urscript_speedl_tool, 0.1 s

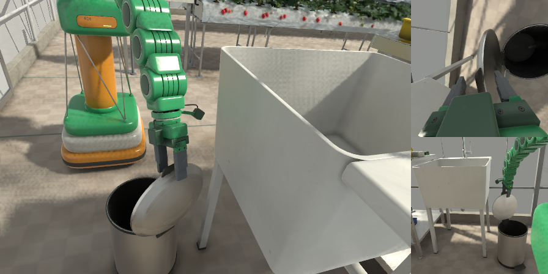R -38 426 473, 15 93 -32, -66 34 67, 67. Camera 1028, 6 56 83, 99 -11 0

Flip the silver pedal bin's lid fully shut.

speedl(in_tool([0.000, 0.097, -0.009, 0.18, 0.00, 0.03]), a=5)
rq_move(92)
